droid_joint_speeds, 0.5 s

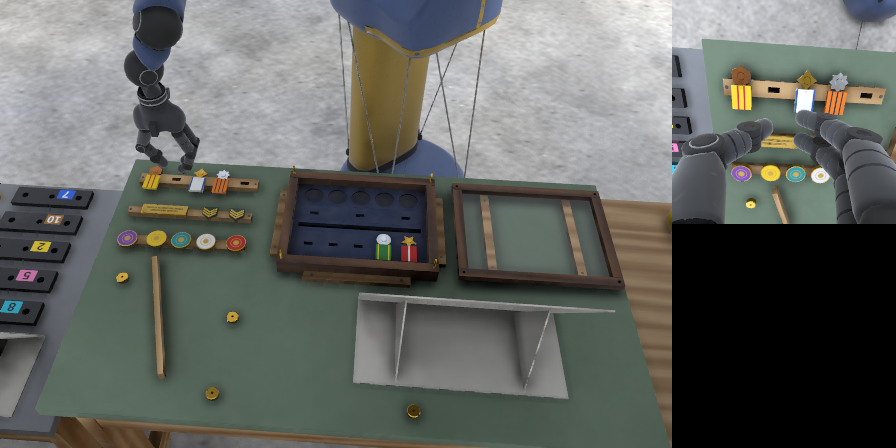R joints 23 134 -73 103 -41 31 30, 171 -955 116, 0 1 -100, 64 77 1, 26, tips 0 -25 176, 15 23 178, -15 23 178. Torso joints 631. Base. Camera 1185 -1227 1094, -51 38 -78, 59 81 1

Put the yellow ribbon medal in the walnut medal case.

[0.08, -0.08, -0.30, -0.18, 0.13, 0.02, -0.18, 0.83, 0.000, 0.000, 0.000, 0.000, 0.000, 0.000, 0.000, 0.000, 0.000, 0.000, 0.000, 0.000, 0.000]
